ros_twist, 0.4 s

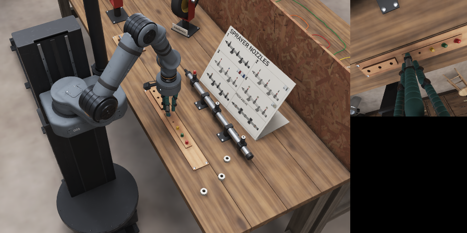R 114 378 53, 0 -1 -100, 92 39 0, 26. Base. Camera 1163 -137 1426, -56 29 -77, 46 89 0

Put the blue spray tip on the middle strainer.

twist: {linear: {x: 0.000, y: 0.002, z: -0.036}, angular: {x: 0.00, y: 0.00, z: 0.00}}
gripper: {position: 0.026}
cmd_vel: {linear: {x: 0.000, y: 0.000}, angular: {z: 0.000}}
